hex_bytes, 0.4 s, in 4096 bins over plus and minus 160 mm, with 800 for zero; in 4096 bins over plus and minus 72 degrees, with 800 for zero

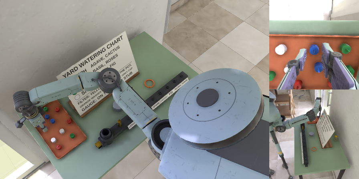R -452 1109 482, 0 100 0, -66 0 75, 32. Base. Camera 1160, 0 85 53, 100 0 0

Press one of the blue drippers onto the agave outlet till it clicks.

7F67FD922800800800BC1800800800
